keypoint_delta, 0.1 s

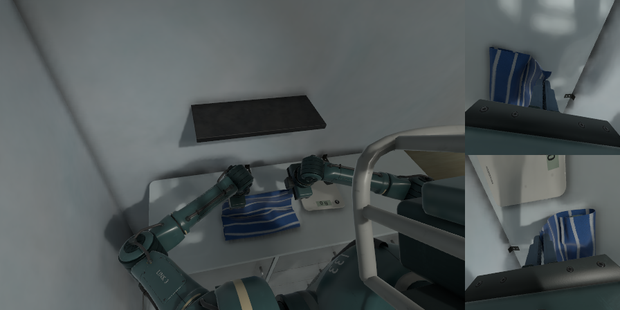R 244 753 546, -5 94 32, 18 33 -93, 7. L 29 751 502, -7 94 32, -19 -33 93, 3. Base. Camera 864, 3 73 69, 100 -4 0

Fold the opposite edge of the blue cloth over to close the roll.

R508484453501501497499499505 L510484453499498506501502498 B500500500
